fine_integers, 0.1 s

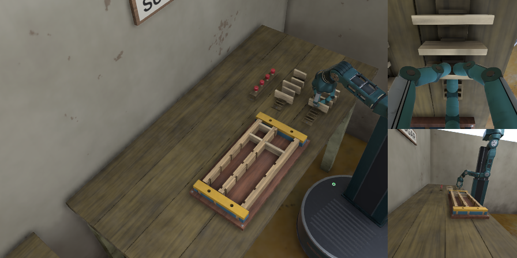R 57 -329 47, 0 -1 -100, 28 96 -1, 9, tips 0 -12 150, 9 5 151, -14 8 152. Base. Camera 1109 301 1260, -34 -55 -77, -80 60 -7
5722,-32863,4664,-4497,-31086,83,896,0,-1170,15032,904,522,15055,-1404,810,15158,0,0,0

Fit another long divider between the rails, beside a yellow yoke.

5722,-32885,6629,-4493,-31087,93,0,0,-818,14870,144,118,14599,-377,224,14639,6,0,1
